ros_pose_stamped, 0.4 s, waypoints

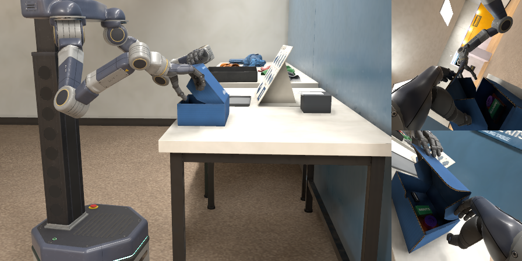R 559 -251 906, 33 34 -88, 62 63 47, 47, tips 15 16 124, 21 78 126, 4 78 125, -12 78 121, -27 81 109. L 529 -16 956, 34 -72 -61, 33 70 -64, 96, tips 15 10 123, 21 -106 124, 4 -106 126, -12 -107 122, -28 -103 103. Base. Camera 926 -1693 1090, -23 95 -21, 97 23 -1
right_pose: {position: {x: 0.5586, y: -0.2508, z: 0.9062}, orientation: {x: 0.365, y: 0.899, z: 0.225, w: 0.091}}
right_gripper: {position: 0.0470}
right_thumb: {thumb_x: 0.0152, thumb_y: 0.0159, thumb_z: 0.1242}
right_index: {index_x: 0.0208, index_y: 0.0781, index_z: 0.1261}
right_middle: {middle_x: 0.0042, middle_y: 0.0778, middle_z: 0.1254}
right_ring: {ring_x: -0.0122, ring_y: 0.0782, ring_z: 0.1215}
right_little: {little_x: -0.0275, little_y: 0.0806, little_z: 0.1089}
left_pose: {position: {x: 0.5288, y: -0.0156, z: 0.9558}, orientation: {x: 0.090, y: 0.892, z: -0.379, w: 0.227}}
left_gripper: {position: 0.0960}
left_thumb: {thumb_x: 0.0154, thumb_y: 0.0095, thumb_z: 0.1228}
left_index: {index_x: 0.0212, index_y: -0.1063, index_z: 0.1239}
left_middle: {middle_x: 0.0039, middle_y: -0.1060, middle_z: 0.1257}
left_ring: {ring_x: -0.0124, ring_y: -0.1069, ring_z: 0.1217}
left_little: {little_x: -0.0279, little_y: -0.1034, little_z: 0.1028}
base: {forward: 0.0000, left: 0.0000, turn_left: 0.000}

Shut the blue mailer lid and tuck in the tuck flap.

right_pose: {position: {x: 0.5510, y: -0.2524, z: 0.8919}, orientation: {x: 0.369, y: 0.898, z: 0.223, w: 0.092}}
right_gripper: {position: 0.0468}
right_thumb: {thumb_x: 0.0155, thumb_y: 0.0160, thumb_z: 0.1243}
right_index: {index_x: 0.0213, index_y: 0.0792, index_z: 0.1252}
right_middle: {middle_x: 0.0034, middle_y: 0.0781, middle_z: 0.1254}
right_ring: {ring_x: -0.0123, ring_y: 0.0788, ring_z: 0.1215}
right_little: {little_x: -0.0274, little_y: 0.0804, little_z: 0.1090}
left_pose: {position: {x: 0.5159, y: -0.0159, z: 0.9369}, orientation: {x: 0.137, y: 0.889, z: -0.360, w: 0.247}}
left_gripper: {position: 0.0957}
left_thumb: {thumb_x: 0.0160, thumb_y: 0.0078, thumb_z: 0.1229}
left_index: {index_x: 0.0222, index_y: -0.1028, index_z: 0.1249}
left_middle: {middle_x: 0.0039, middle_y: -0.1059, middle_z: 0.1256}
left_ring: {ring_x: -0.0126, ring_y: -0.1068, ring_z: 0.1219}
left_little: {little_x: -0.0280, little_y: -0.1050, little_z: 0.1017}
base: {forward: -0.0001, left: 0.0000, turn_left: 0.000}
